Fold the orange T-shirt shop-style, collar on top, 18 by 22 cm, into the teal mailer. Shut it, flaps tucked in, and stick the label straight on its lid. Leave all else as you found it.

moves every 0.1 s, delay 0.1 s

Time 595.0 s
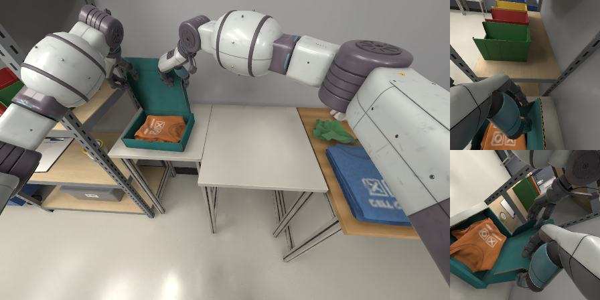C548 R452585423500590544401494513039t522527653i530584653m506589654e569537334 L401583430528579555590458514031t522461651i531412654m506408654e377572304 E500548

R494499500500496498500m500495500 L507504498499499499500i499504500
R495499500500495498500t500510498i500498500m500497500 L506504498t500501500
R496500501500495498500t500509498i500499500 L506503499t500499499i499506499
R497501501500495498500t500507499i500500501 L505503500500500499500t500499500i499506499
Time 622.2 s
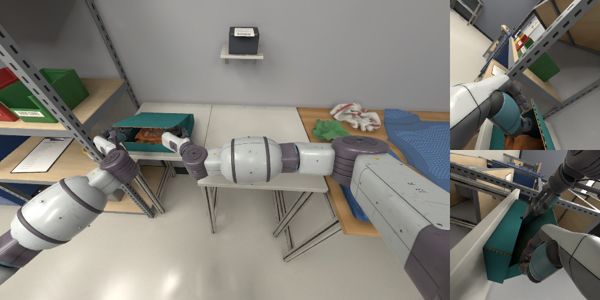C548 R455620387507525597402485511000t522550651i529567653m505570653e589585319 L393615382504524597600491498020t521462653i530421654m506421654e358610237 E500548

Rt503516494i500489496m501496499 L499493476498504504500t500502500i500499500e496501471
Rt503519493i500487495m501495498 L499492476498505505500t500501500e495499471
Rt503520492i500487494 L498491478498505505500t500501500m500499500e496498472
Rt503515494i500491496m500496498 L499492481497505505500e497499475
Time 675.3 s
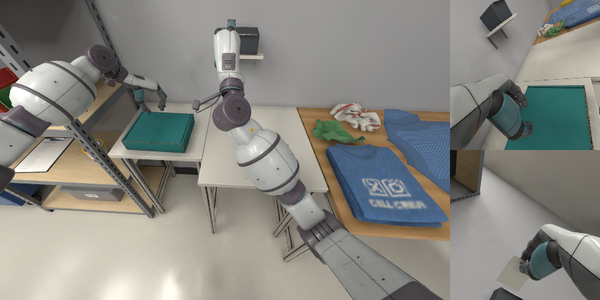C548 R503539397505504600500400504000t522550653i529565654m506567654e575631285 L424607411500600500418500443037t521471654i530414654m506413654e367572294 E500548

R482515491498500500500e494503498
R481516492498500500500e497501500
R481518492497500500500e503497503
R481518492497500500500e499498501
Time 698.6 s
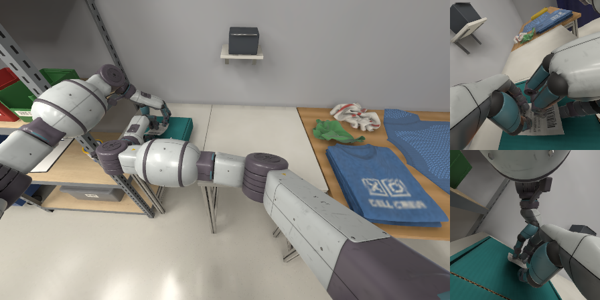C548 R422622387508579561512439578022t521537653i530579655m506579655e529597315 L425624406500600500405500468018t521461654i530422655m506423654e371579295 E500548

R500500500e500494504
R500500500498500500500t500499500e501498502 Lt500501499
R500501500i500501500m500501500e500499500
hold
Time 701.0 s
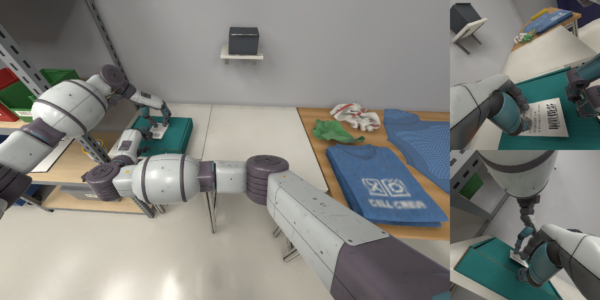C548 R420623370505574567507432573019t522539653i530577655m506579655e531599314 L426624406500600500405500468018t521461653i530423655m506423654e371579295 E500548

R497507483504500499500t500503499i500497499m500498499e497518487
R497508485504500499500t500501500i500499500m500499500e497522484
R497510487504500500500t500503500i500498500m500496500e497524481 Lt501501500
R498510490504500500500t500502500i500499500m500499500e498521483
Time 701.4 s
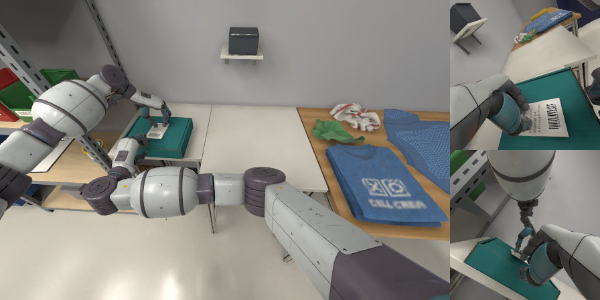C548 R419625363506570571506428570016t522540653i530575654m506577654e530606309 L426624406500600500405500468018t521461653i530423655m506423654e371579295 E500548

R498509493504500500500t500499500i500499500e499515487
R499509497503500499500t499502500i500499500m500498500e499509492
R500510499503500499500t500502500i500498500m500499500
R500511501503500500500t500499500i500499500
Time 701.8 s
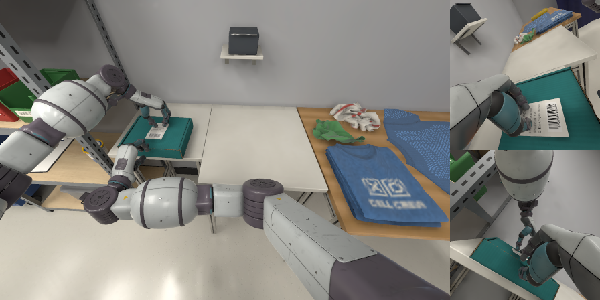C548 R418628360506566575505425566013t521541653i530574654m506575654e529613303 L426624406500600500405501468018t521461653i530423655m506423654e371579295 E500548

R500512501503500500500t500502500i500497500m500497500e500510491
R500511501503500500500t500501500i500499500m500499500e500513488
R500511500503500500500t500506499i500497499m500499500e500513489 L499505500
R500508502t500501500i500498500m500498500e500507493
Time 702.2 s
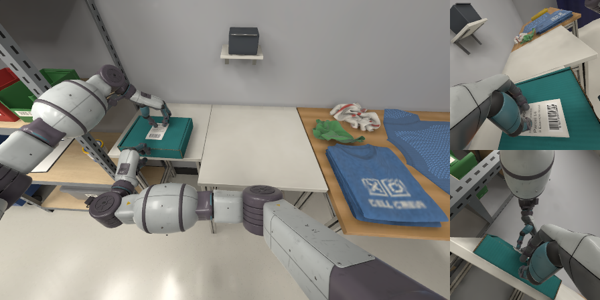C548 R418633361507563577505422563009t522543653i530572654m506573654e529617300 L426624406500600500405501468018t521461653i530423655m506423654e371579295 E500548

R500507502t500499500i500501500m500501500 L499504500
R500504503501500500500t500503499i500498499m500498499 L499503500
R500504502t500499500i500500501m500499500
R500502504t500498501i500502501m500501501
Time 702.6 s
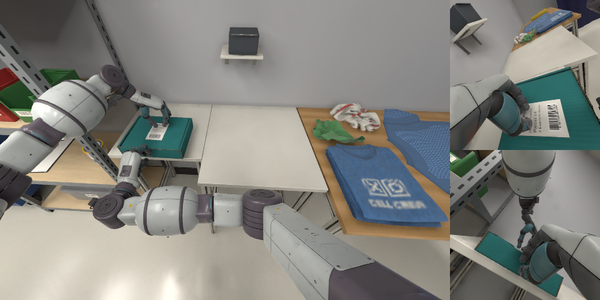C548 R418635361507561579505421561005t522545652i530570654m506572654e529619298 L426624406500600500405500468018t522461653i530423655m506423654e371579295 E500548

R500501505t500504499i500498499m500499500 L499503498t500500501
R500501505t501512497i500492497m500496499 L499503496
R500501503t501515495i500490496m500495497 L499503495i501499500
R500501502m500496498 L499503493t501501500
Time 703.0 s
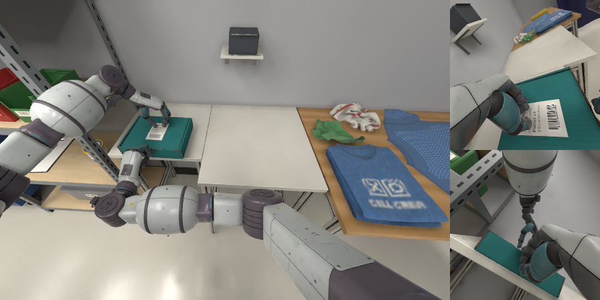C548 R418636363507561579505421561000t522551651i530566653m506570654e529619298 L425624405500600500405500468017t521460654i530422655m506423654e370579294 E500548

Rt500492502i500505501m500503501 L500503492
Rt500495502i500503501m500503502 L500503492
L499503492t501502500i500501500
Rt500504499i500497500m500498500 L499502493
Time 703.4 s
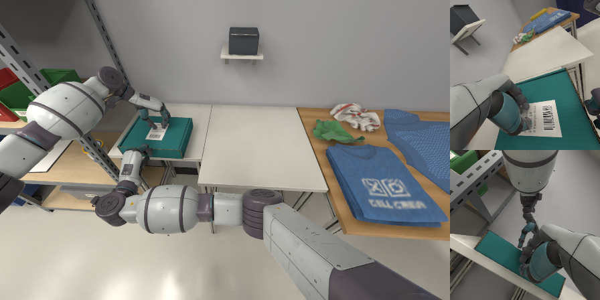C548 R419636363507561579505421561002t522547652i530569654m506570654e529619298 L425625402500600501405500468018t521461653i530422655m506423654e368580292 E500548

Rt501510497i499493498m500496499 L499502494t501502500
Rt500498501i500502501m500500501 L499502495t501501500i499500500
Rm500502501 Li499500500
Rt500495502i500503501 L500502498
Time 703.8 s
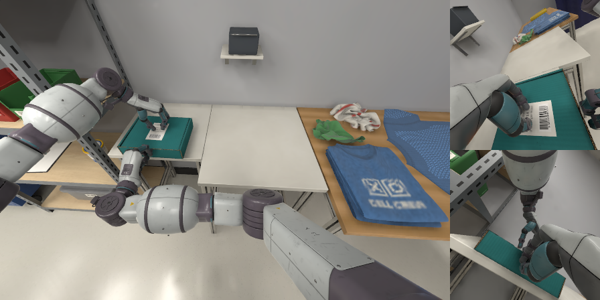C548 R419636363507561579505421561000t522550652i530568654m506569654e529619298 L425625400500600500405500468019t522462653i530422655m506423654e366580290 E500548

Li500501500
hold
Lt500499500
hold
Lt500496499i500502499m500501499
Lt500493498i500505499m500502499
Li500504499
L500502500t500494499i500503499m500502500
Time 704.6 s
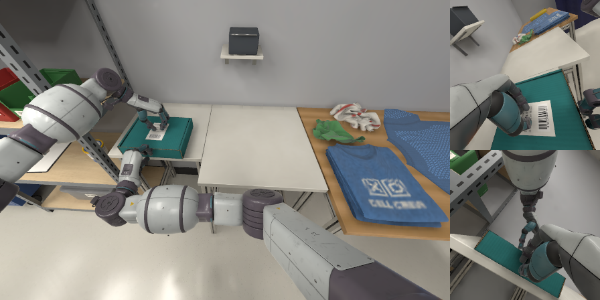C548 R419636363507561579505421561004t521546653i530570654m506570655e529619298 L425625400500600500405500468012t522457652i529426654m506424653e366580289 E500548

R500500501 Lt500495499i500503499
R500500502 L499502499t500497499
R500500503 Lt499507502i500495502m500498501
R500500504 L499502499t499508502
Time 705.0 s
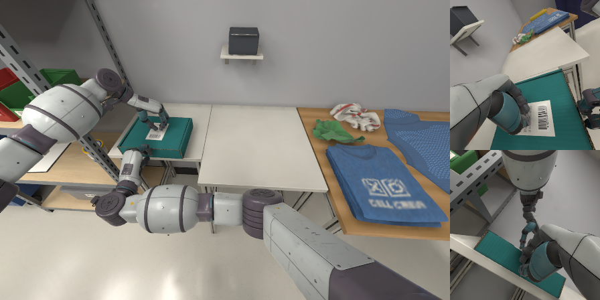C548 R419636363507561579505421561003t521546653i530570654m506570654e529618298 L425625400500600500405500468004t522452651i529429653m506426653e366580289 E500548

R500501505 L499502499i501495502
R501501506 L500503498t500503501
R501502506 L500503498i501497501
R501502507m500503501 L500503498i500499500
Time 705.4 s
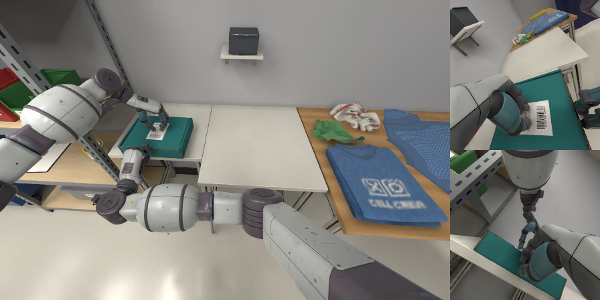C548 R419635365507561579505421561003t521546653i530570654m506568653e529618298 L425625399500600500405500468015t521460653i530425655m506424654e366580289 E500548

R501502508 L499503498t501500500i500499500m500501500
R501502508m499504502 L499503498
R501501508 L499503497t501500500
R501501507 L499503497
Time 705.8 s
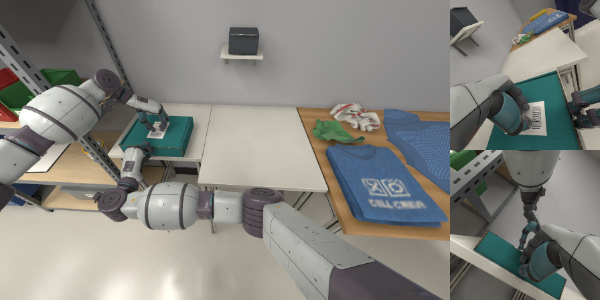C548 R419635367507561579505421561003t521546653i530570654m506569654e529618299 L425625398500600500405500468015t521459653i530424654m506424654e365580288 E500548

R502501508m500504502 L499503497t500497500i500502500m500501500e496497498
R501502507 L499503498t501494499i500504499
R501502508e502496505 L499503498m500502500
R501501507 L500503497i500503499m500502499
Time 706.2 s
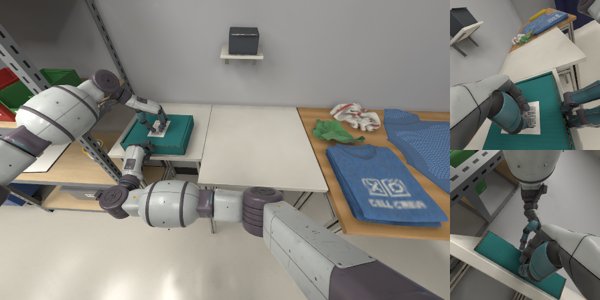C548 R419635369507561579505421561004t521546653i530570654m506571655e529617299 L424625397500600500405500468009t521456652i530427654m506425654e364579287 E500548

R501501506 Lt500499500i500501500m500501500
R501501505 L499502498t500503501i500498501m500499501
R501501506m500502500 L499502498t500506501i500497501
R501501506 L499502498
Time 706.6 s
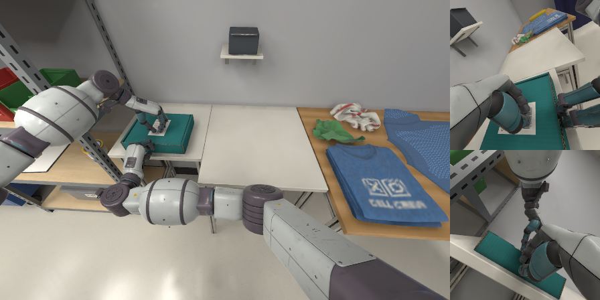C548 R419635371507561579505421561004t521546653i530570654m506571655e529616300 L424625396500600500405500468007t522454652i530428654m506426654e363579286 E500548

R501501505 L499502498t500504501i500498501m500499500
R501501504 Lt500503501
R501501504 L500503499m500499500
L500503499i500499500
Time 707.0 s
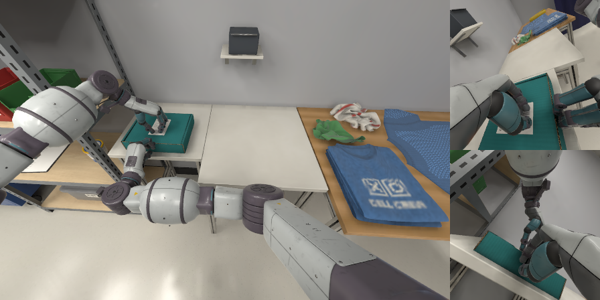C548 R419635372507561579505421561004t521546653i530570654m506570654e529616301 L424625395500600500405500468013t521459653i530426655m506425654e362579286 E500548

Rm500503502
hold
Lt501500500
hold
Lt501502500i500497500m500498500
Lt501503500i500496500
hold
Lt502506501i500494501m500497500
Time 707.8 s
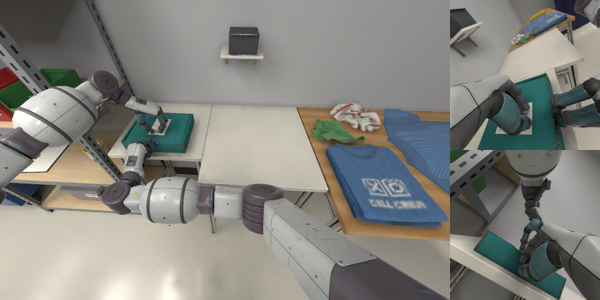C548 R419635372507561579505421561004t521546653i530570654m506570655e529616301 L424625395500600500405500468015t521460653i530424654m506424654e362579285 E500548

L499503501500500499500
Lt501508501i500492501m500495500
Lt500505500i500495500m500498500
L500503501500500499500t500509500i500492500m500496500
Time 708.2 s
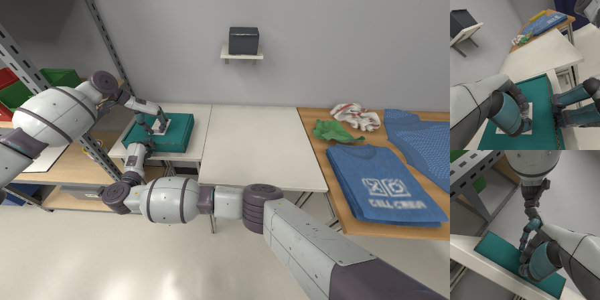C548 R419635372507561579505421561004t521546653i530570654m506570655e529616301 L424625395501600500405501468024t522464653i530419655m506420654e362579285 E500548

Lt500507500i500495500m500499500
Lt499510500i500493500m500496500
Rt500498500i500502500m500504501
R500500500 L499503501501501499500t499511500i500493500m500493500
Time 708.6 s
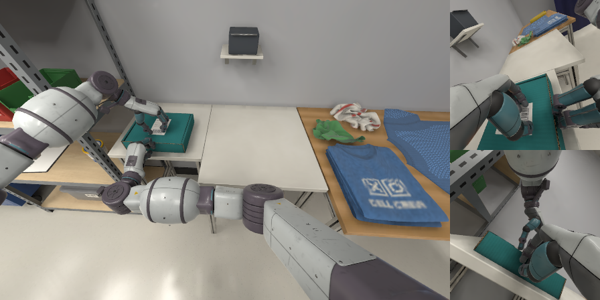C548 R419635372507561579505421561004t521546653i530570654m506571655e529616301 L424625395502600500405502468036t522471653i530412654m506417654e362580285 E500548

R500499498m500504500 Lt500509500i500494500m500493500
R500497494t500498500i500502500m500505500 L499502502500500500500i500498500m500495500
R501496491m500503500 Lt499506501i500503500m500499500
R501495488t500497500i500503500m500501500 L499502504t499502501i500501500
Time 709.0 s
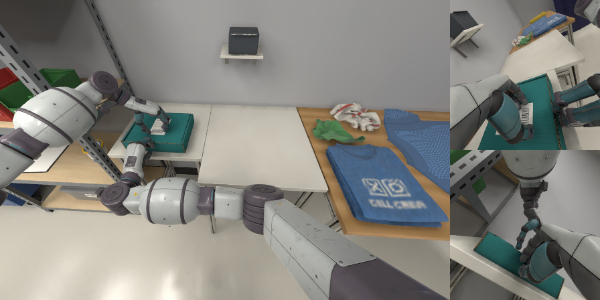C548 R419634370507561579505421561010t521543653i530573654m506575655e530616300 L425625396502600501405502469049t522477652i530407654m506410654e363580285 E500548

R500495487 L499502505t500489499i500505499m500503499
R500494487t500497500i500503500m500501499 L499503507t500480497i500509499m500506499
R500493489m500500499e501498501 L500503508t500476495i500511498m500507498
R501493491t500497500i500503500m500502500 L501502510t500483497i500509499m500505499
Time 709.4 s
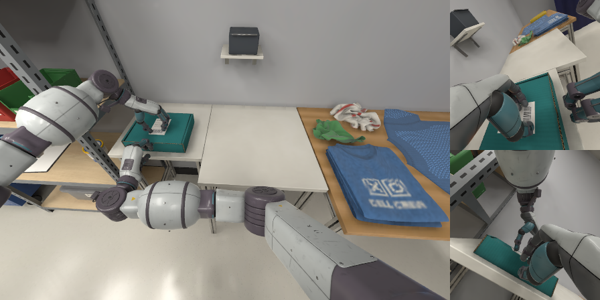C548 R420631365506561579505421561015t521540653i530576654m506576654e531617300 L424625398502600501405502469031t523466651i530415653m506414653e364580287 E500548

R501492493t500498500i500502500 L501501511t499513503i500494502m500495502
R503492494t500496500i500504500m500504500 L501501510t499518504i500489502m500494502
R505489496500499500500t500499500i500501500m500502500 L501501511t499516503i500487502m500494501
R510488498501498500500t500496500i500504500m500504500 L501502512t498511501i500492501m500498500
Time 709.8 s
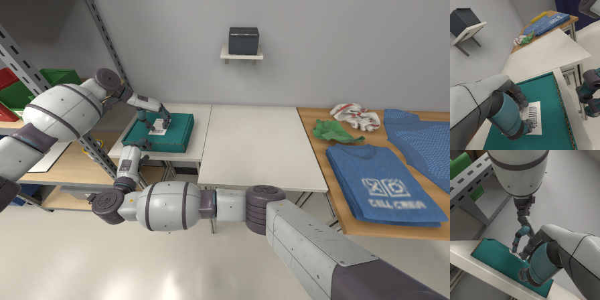C548 R421628362506561579505421561022t521537653i530579654m506579654e531617300 L425625402502600501405503469035t523467652i530411655m506412654e367580290 E500548

R515487499502497500500t501498500i500501500m500501500 L500503513t497509501i500500501
R520486499502497500500t501495500i500505500m500504500e526495510 L500503513i500503500
R522483499502496500500t500499500i500501500m500501500e529493511 L500503513t497504501i500504499
R525482499503496500500t500496500i500504500m500504500e533493511 L500503513t496502500i500503499
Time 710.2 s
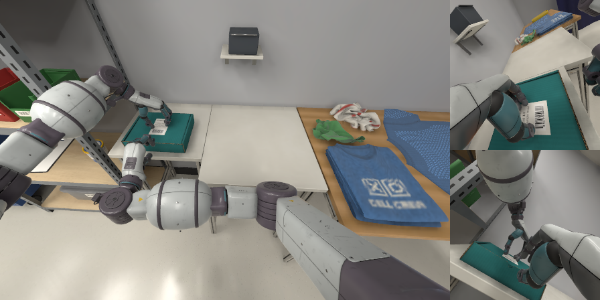C548 R427622361503559580503420559029t522533653i530583654m506582654e539616303 L425625407502600500405502469046t523476653i530409655m506411654e370579294 E500548

R528483499503496500500t500499500i500501500m500502500e536494509 L500503514t496500500
R530482499504495500500t500495500i500505500m500505500e539493509 L501503514t496499500
R531482500504495500500t500499500i500501500m500501500e541491508 L501503513t496497500
R531483499503495500500t500496500i500504500m500504500e541490506 L500503512
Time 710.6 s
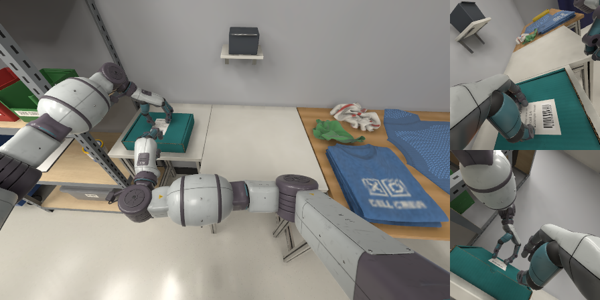C548 R439614360497555583499417555035t521530653i530586654m506586654e554613307 L425624412502600500405502468046t522478654i530411654m506411654e374578299 E500548

R531482500503495500500t500499500i500501500m500501500e541489505 L501504512t496496499
R530483500503495500500t500495500i500504500m500504500e540489503 L501504512t497496499
R529485500504495500500t500498500i500501500m500501500e539488502 L501504511t497496499
R526485500504495500500t500496500i500504500m500504500e536488501 L501503510t498496500
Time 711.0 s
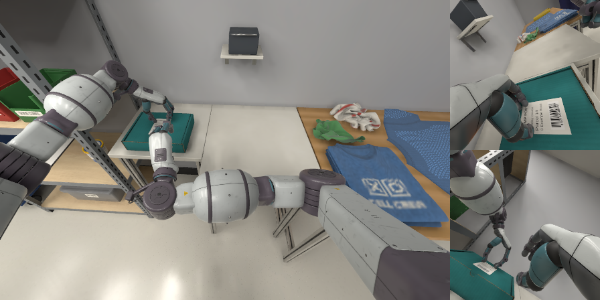C548 R451606360491552585495414551042t521527653i530589654m506589654e571609309 L426624416502600500405502468043t521475653i530411654m506411654e378577303 E500548

R524487500503496500500t500499500i500501500m500501500e532489500 L500503508
R520489500502497500500t500496500i500504500m500504500e527490499 L500503507
R517491501502497500500t500499500i500501500m500501500e523491499 L500504506
R512494501t500495500i500504500m500504500e516494499 L500504505
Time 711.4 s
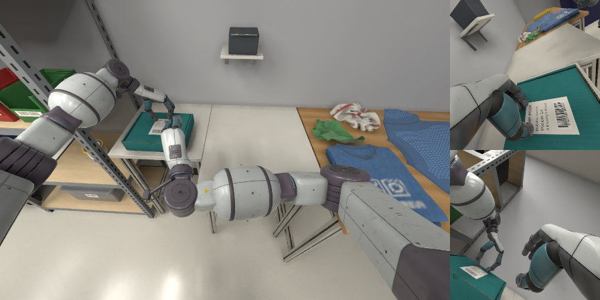C548 R460601360486548587492412547048t521524653i530592654m506592655e585604309 L426624419502600500405502468041t521473653i530411654m506411654e381576305 E500548

R508497501t500493500i500506500m500506500e510496499 L500504503
Rt501490500i500510500m500510500e504498500
R500500501500500500500t501491500i500509500m500509500
hold
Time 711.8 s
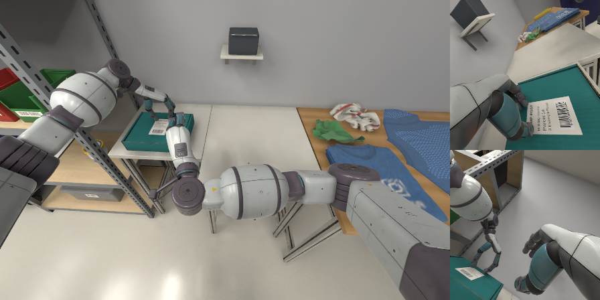C548 R463599360485547587491412546064t521516653i530600654m506601655e590602309 L426624420502600500405502468041t521473653i530411654m506411654e382576306 E500548

R500500501t500497500
hold
hold
Lt498500499
R500501502
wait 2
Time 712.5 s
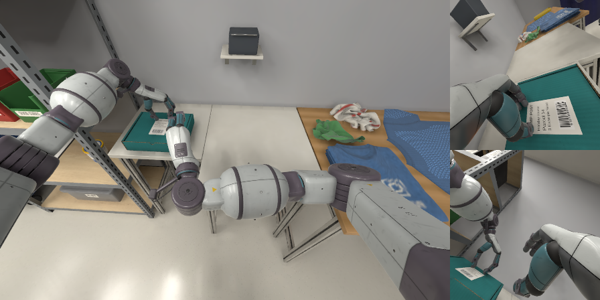C548 R463599360485547587492412546072t521512653i530604654m506604655e590602309 L426624420502600500405502468041t521473653i530411654m506411654e382576306 E500548

Li500499500
hold
L500502501t498501500i500498500m500499500
L500500501500500499500
L500497500t498502501
L499492499501499499500t499502501m500499500
L499487498501498499500t501502500i500499500m500499500
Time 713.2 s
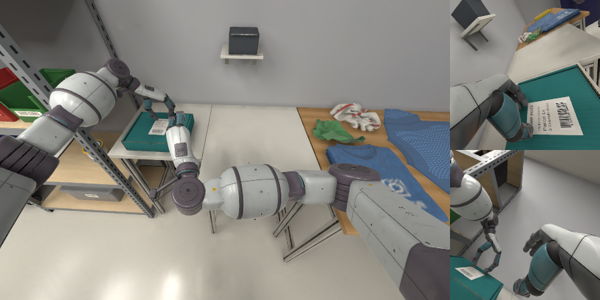C549 R463599360485547587492412546072t521512653i530604654m506604655e590602308 L426624420502600500405502468044t520475653i530410654m506410654e382576306 E500548

L500485498500498499500t502501500m500499500
L501484498500498499500i500498500m500498500
L500485498500498499500t501501500
L499485497501497499500t500501500m500498500
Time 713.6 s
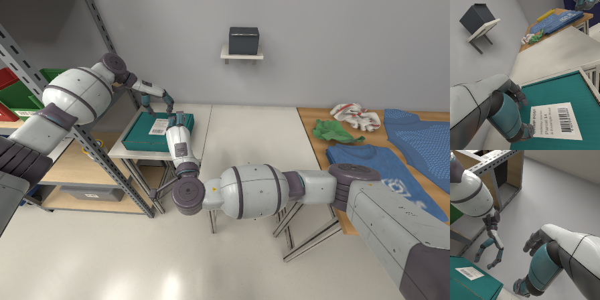C548 R463599360485547587492412546072t521512653i530604654m506604655e590602309 L426617419503600501406504465047t521476653i530408654m505408654e380575305 E500548

L500486497501497499500i500499500
L500488496500497499500t500502500i500498500m500498500
L500490496500497498500e491496494
L498491494501496498500t500503500i500497500m500498500
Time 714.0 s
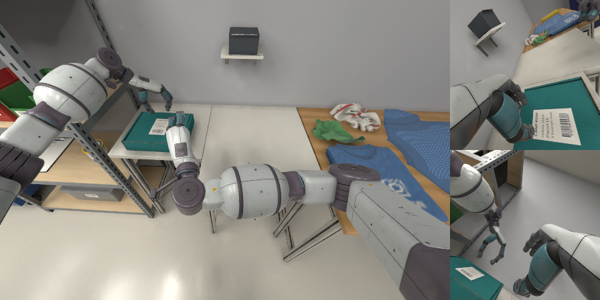C548 R463599360485547587492412546072t521512653i530604654m506604655e590602309 L426612418505600502408505461051t521477653i530406654m505406654e377574303 E500548

L497491492501495498500i500498500
L498491489501495498500t500503500i500498500m500498500
L497490488501494498500
L497491486501494498500t500503500i500497500m500497500
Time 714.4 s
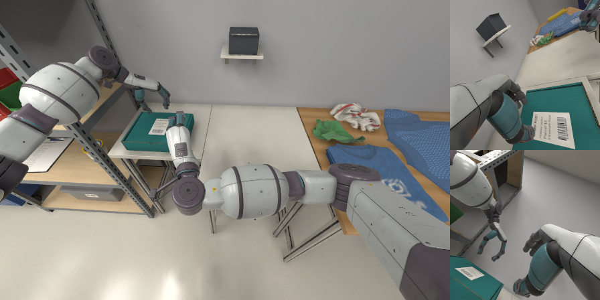C548 R463599360484547587491412546072t521512653i530604654m506604655e590602309 L425608414507600504411508455056t521480653i530404654m505404654e371573298 E500548

L496490485502493498500i500498500
L496491483502493497500t501503500i500497500m500497500
L496490482502492497500
L495491481502492497500t500503500i500497500m500498500
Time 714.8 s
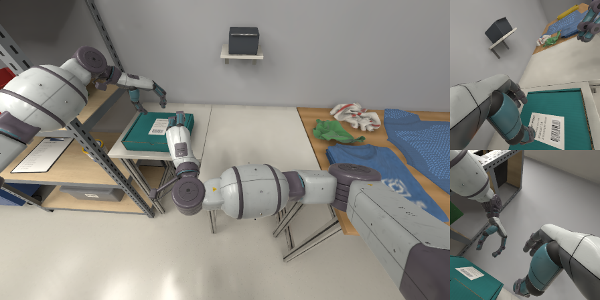C548 R463599360484547587492412546072t521512653i530604654m506604655e590602309 L424604408509599507416512446062t521483653i530401654m505401654e363574289 E500548

L495492481502492497500t500502500
L495492481502492497500t500503500i500498500m500498500
L495492481502492497500t500502500i500498500
L495492481502492497500t500502500i500498500m500497500
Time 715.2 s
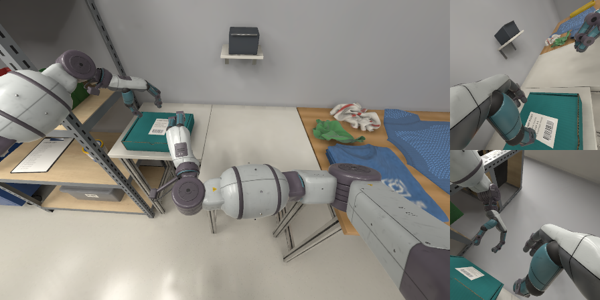C548 R463599360484547587491412546072t521512653i530604654m506604655e590602309 L422600400512599512424516437067t521486653i530398654m505399654e355574279 E500548

L495492481502492497500t500502500i500498500e481491474
L496493481502492498500t500503500i500498500m500497500
L496494482501492498500i500498500
L496494483501493497500t500502500i500497500m501498500
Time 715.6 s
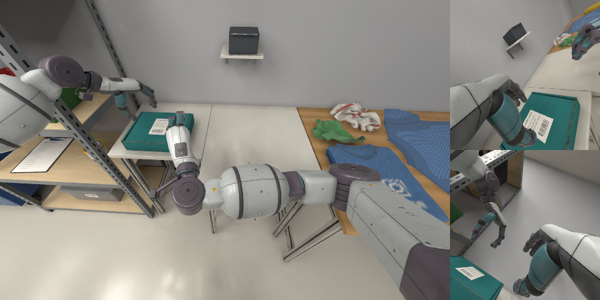C548 R463599360484547587491412546072t521512653i530604654m506604655e590602309 L420597392513598516433520429072t521488653i530396654m505396654e347570268 E500548

L495494485502494497500t500502500m501498500
L496495486502494498500t500503500i500497500m500497500
L497496487501495499500
L497497488501496499500t500503500i500498500m500497500
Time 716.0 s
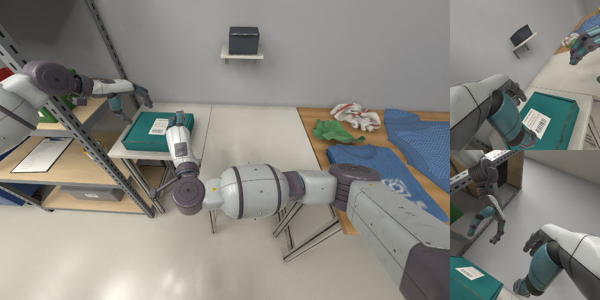C548 R463599360484547587491412546072t521512653i530604654m506604655e590602309 L419595386514597520440524424078t521491653i530393655m506393654e342567259 E500548

L498498491501496499500i500498500
L498498493t500503500i500497500m500497500
L499498495500498499500m500498500
hold
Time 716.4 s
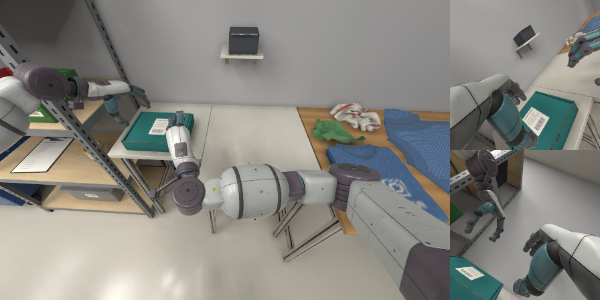C548 R463599360485547587492412546072t521512653i530604654m506604655e590602309 L418594383514597521444526421083t521494653i530390655m506390654e339564254 E500548

hold
hold
hold
hold
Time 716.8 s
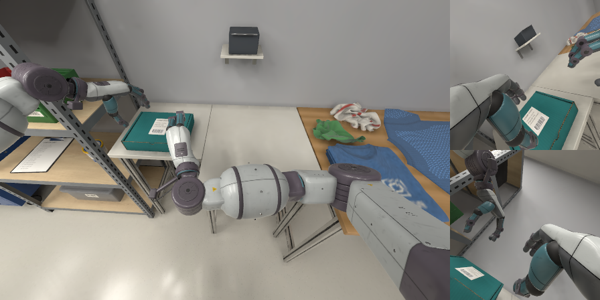C548 R463599360485547587492412546072t521512653i530604654m506604655e590602309 L417593382515597521445526421085t521495653i530389655m506389654e339564253 E500548

hold
hold
hold
hold
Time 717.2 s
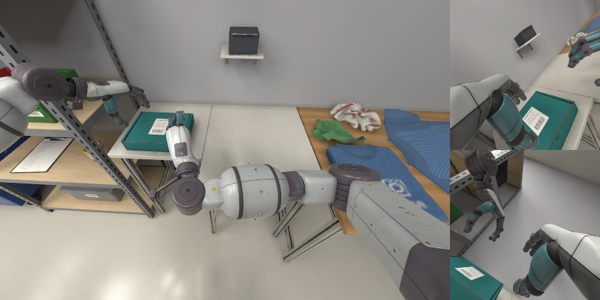C548 R463599360485547587492412546072t521512653i530604654m506604655e590602309 L418593382515597521445526421085t521495653i530389655m506389654e339564253 E500548

done
